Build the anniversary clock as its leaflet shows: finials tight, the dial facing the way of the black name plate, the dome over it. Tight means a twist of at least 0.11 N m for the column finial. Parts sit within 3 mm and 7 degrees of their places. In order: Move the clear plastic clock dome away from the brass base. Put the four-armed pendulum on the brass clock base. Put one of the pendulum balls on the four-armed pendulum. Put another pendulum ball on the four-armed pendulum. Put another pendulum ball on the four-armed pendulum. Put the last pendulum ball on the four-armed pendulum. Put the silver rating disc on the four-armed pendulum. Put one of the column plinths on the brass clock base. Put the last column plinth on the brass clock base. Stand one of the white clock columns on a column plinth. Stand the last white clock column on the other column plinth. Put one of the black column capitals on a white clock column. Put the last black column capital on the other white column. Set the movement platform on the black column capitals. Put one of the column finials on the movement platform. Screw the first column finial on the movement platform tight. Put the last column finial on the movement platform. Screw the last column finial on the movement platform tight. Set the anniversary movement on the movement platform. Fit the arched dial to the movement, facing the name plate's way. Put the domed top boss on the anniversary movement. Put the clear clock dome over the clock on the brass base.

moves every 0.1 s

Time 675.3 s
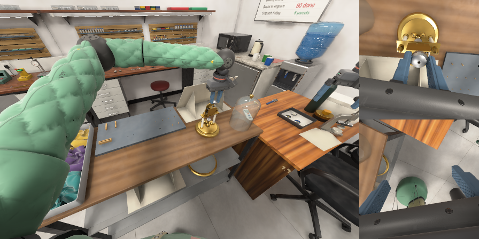C542 R662572354500600501588500453110e691549235 L548593389499600499404499473028e423525366 E504541

L501506500
hold
L498499499
hold
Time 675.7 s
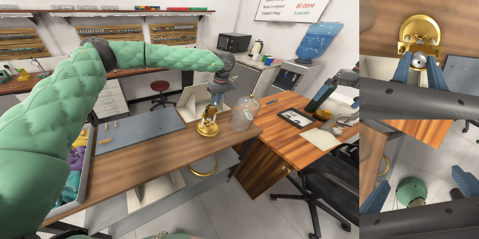C541 R662572354500600501588500453110e692549235 L549595390500600500404500471028e424526367 E504541

hold
hold
L499498499
hold
hold
